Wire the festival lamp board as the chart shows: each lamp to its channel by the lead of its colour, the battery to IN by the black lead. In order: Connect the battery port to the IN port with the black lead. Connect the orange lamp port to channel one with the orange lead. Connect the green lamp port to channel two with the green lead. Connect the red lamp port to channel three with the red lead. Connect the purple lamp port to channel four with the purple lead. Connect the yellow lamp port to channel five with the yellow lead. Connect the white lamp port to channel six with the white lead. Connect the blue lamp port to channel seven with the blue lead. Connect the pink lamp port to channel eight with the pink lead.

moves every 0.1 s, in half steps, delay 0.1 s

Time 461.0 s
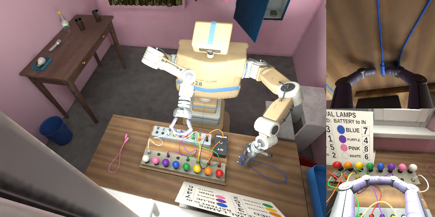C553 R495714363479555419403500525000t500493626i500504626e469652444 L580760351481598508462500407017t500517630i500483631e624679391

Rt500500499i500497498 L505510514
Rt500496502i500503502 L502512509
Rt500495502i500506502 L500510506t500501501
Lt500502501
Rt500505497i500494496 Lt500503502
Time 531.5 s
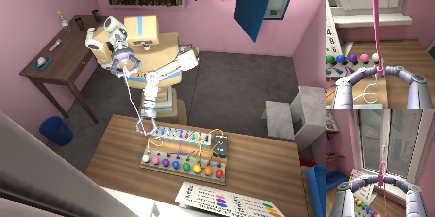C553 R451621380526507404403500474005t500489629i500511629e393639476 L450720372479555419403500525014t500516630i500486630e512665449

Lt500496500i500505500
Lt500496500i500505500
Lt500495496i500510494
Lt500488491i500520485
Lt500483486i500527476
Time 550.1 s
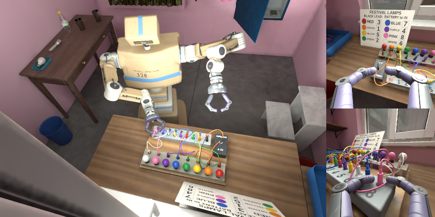C553 R463746390530500405405501470023t500479630i500519630e402702439 L547702388501554416400500499017t500517630i500484630e583669485

R498488506t500501500
R495468509
R495446511t500502500
R495428511
R496416514
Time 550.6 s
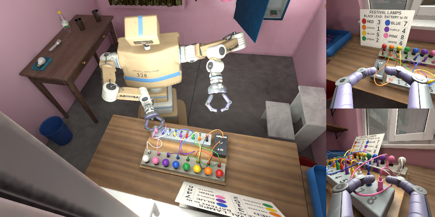C553 R462737391530501405405502470021t500481630i500518631e395703438 L547702388501554416400500499017t500517630i500484630e583669485

R496412515
R492418529
R486430546498498499500
R481450549
R482464543
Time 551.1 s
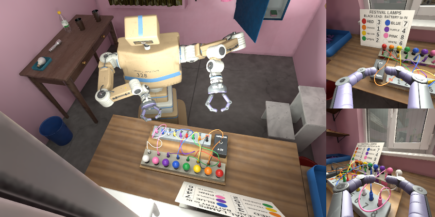C553 R460720398531501405405501469020t500481630i500518631e385719439 L547702388501554416400500499017t500517630i500484630e583669485

R490480528
hold
hold
hold
hold
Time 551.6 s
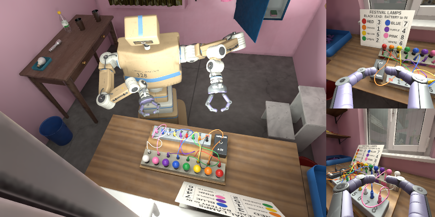C553 R459717401531500405405501469020t500481630i500518631e384724440 L547702388501554416400500499017t500517630i500484630e583669485

R493490502
R486480498
R477466492
R468454487
R459442483
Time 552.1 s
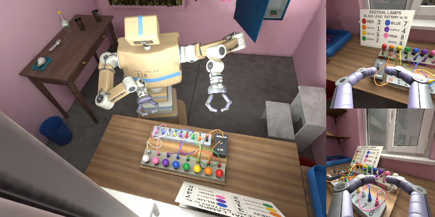C553 R456713400531500405405501469020t500481630i500518631e382724440 L547702388501554416400500499017t500517630i500484630e583669485

R457436482
R460438485
R466446489
R475462493
R482474497
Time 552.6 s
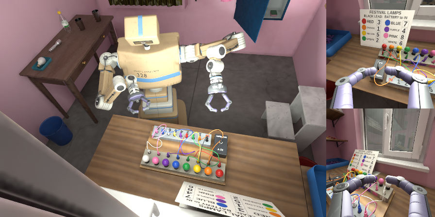C553 R447699395531501405405501469020t500481630i500518631e378731443 L547702388501554416400500499017t500517630i500484630e583669485

R489486501
hold
R497494505
hold
hold
